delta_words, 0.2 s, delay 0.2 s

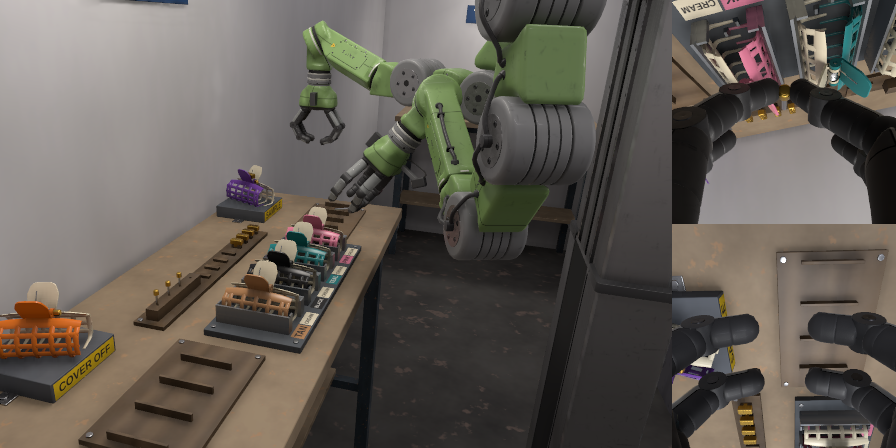R -36 301 1395, 0 100 0, 97 0 -26, 26, tips 18 -21 131, 18 21 131, -18 20 130, -18 -20 130. L 42 331 1027, -57 81 13, -43 -16 -89, 4, tips 19 10 147, 18 -10 147, -18 -40 147, -18 41 147. Base. Camera 1333, 2 35 94, 100 -4 0

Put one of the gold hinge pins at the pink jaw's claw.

R right 0 tipaway 0t500500500i500500500m500500500r500501500 L right 12 down 47 away 32 tipaway 9 ccw 8 tipleft 3 close 4t500495498i500508497m500500500r500500500 B500500500
